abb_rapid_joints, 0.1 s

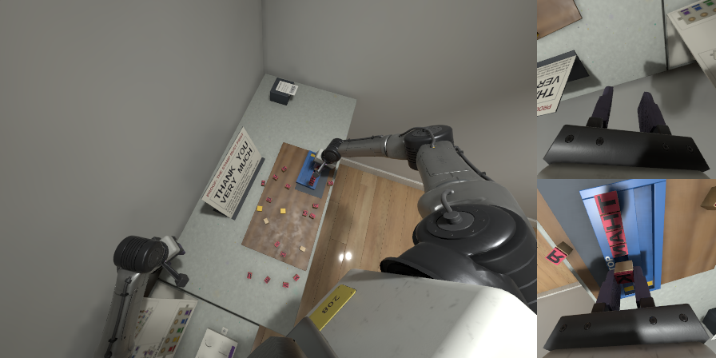R joints 24 58 -73 70 72 -32 78, 366 -497 74, 14 7 -99, 89 43 16, 23. L joints 22 34 -43 115 41 -105 51, 400 190 298, 0 0 -100, 0 100 0, 40. Torso joints 722. Base. Head -40 69. Camera 203 -36 965, 28 -23 -93, -64 -77 0
T_ROB_R: MoveAbsJ [23.6,58.1,-73.3,69.6,72.0,-31.7,77.6], vmax, fine, tool0;
T_ROB_R: g_MoveTo 22.7;
T_ROB_L: MoveAbsJ [22.1,34.1,-43.3,115.4,41.1,-104.8,51.2], vmax, fine, tool0;
T_ROB_L: g_MoveTo 40.3;
Set_torso [722.1];
Set_base [0.0,0.0,0.0];
Set_head [-39.8,68.7];

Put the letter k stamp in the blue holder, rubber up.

T_ROB_R: MoveAbsJ [23.5,57.5,-73.5,69.0,70.3,-31.4,78.9], vmax, fine, tool0;
T_ROB_R: g_MoveTo 0.0;
Set_base [0.0,0.1,0.0];
